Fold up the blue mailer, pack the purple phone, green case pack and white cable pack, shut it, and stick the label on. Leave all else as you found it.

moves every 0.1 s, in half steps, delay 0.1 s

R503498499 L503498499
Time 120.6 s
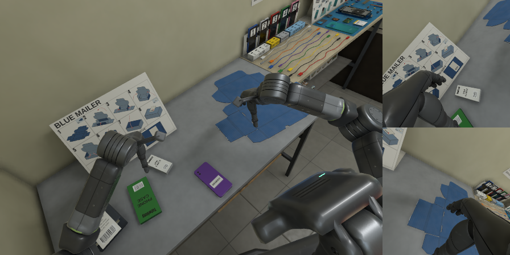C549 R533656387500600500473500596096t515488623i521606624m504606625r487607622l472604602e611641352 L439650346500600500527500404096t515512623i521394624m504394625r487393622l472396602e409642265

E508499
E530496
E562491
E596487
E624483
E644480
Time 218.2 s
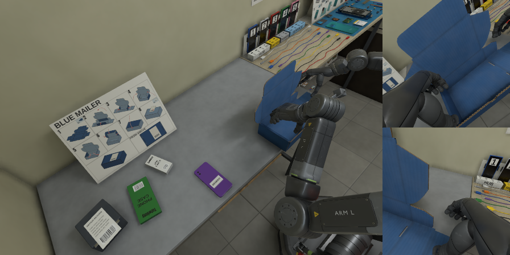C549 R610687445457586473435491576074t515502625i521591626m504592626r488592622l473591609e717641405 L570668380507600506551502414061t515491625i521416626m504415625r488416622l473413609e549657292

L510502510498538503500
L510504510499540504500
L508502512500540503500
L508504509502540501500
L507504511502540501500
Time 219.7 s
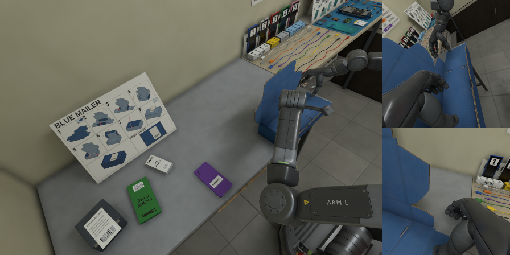C549 R610687445457586473435492576074t515502625i521591626m504592626r488592622l473591609e717641405 L576674389500600500452500412061t515491625i521416626m504415625r488416622l473413609e540646298

L493572509500512500500
L495540503
L497508500
hold
hold
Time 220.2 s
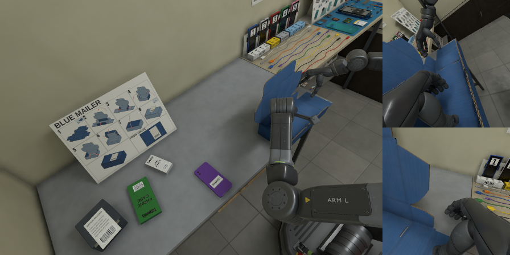C549 R610687445457586473435492576074t515502625i521591626m504592626r488592622l473591609e717641405 L575686392500600500443500418061t515491625i521416626m504415625r488416622l473413609e542649299

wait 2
L501496496
R500496497 L502494494
hold
L501496496
hold
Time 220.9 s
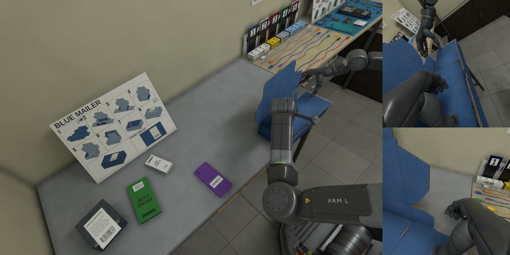C549 R610687445457586473435492576074t515502625i521591626m504592626r488592622l473591609e717641405 L575685392500600500443500418061t515491625i521416626m504415625r488416622l473413609e542649299

hold
hold
L500526497
L502550494500502500500
L512546482
L522518472
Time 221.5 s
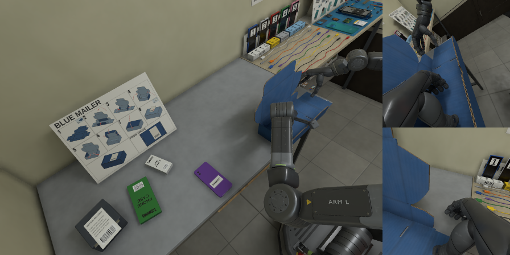C549 R610687445457586473435492576074t515502625i521591626m504592626r488592622l473591609e717641405 L576692391500600500443500418061t515491625i521416626m504415625r488416622l473413609e543650298

L529500464
L527498466
L521498471
L513498480
L510498485
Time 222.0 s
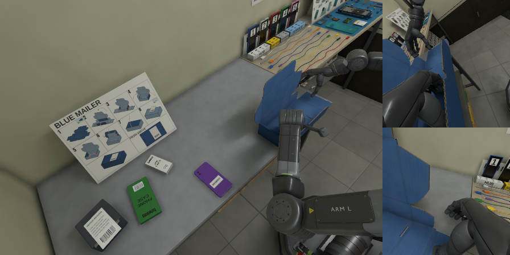C549 R610687445457586473435492576074t515502625i521591626m504592626r488592622l473591609e717641405 L581693384500600500443500418061t515491625i521416626m504415625r488416622l473413609e544653292

L510498487
hold
L500498497
L488496511
L477494525
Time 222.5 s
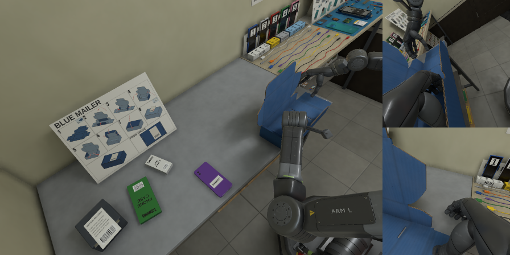C549 R610687445457586473435492576074t515502625i521591626m504592626r488592622l473591609e717641405 L583693382500600500442500418061t515491625i521416626m504415625r488416622l473413609e544653290

L470492535
L471494533
L479494519
L492496507
hold
